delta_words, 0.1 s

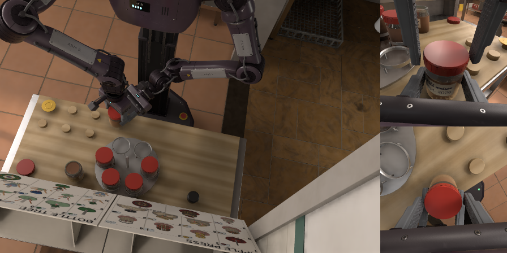R -108 1255 644, 0 100 0, -75 0 66, 68. L -104 1299 647, -72 34 -61, -65 0 76, 57. Base. Camera 2227, 12 90 43, 99 -13 0

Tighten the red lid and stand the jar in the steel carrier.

R right 0 close 23 L right 0 tipaway 0 close 13 B500500500
